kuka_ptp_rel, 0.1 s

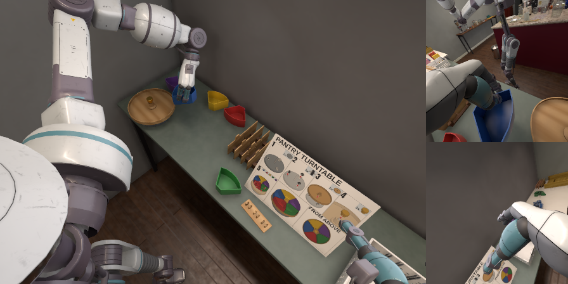R joints 73 38 -35 133 43 -93 113, 610 -45 586, 41 74 -54, 88 -48 1, 119, tips 21 -14 152, 30 130 154, 6 130 154. L joints 43 112 -66 95 139 -87 -111, 225 699 246, -26 -1 -97, 0 100 -1, 0, tips 21 -48 152, 32 -66 154, 8 -67 154. Torso joints 560. Base. Camera 303 -108 1024, 4 57 -82, 100 -9 -1

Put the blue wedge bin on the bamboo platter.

L: PTP_REL {A1 0.20, A2 1.18, A3 -1.71, A4 -0.01, A5 -1.29, A6 -1.02, A7 -4.26}
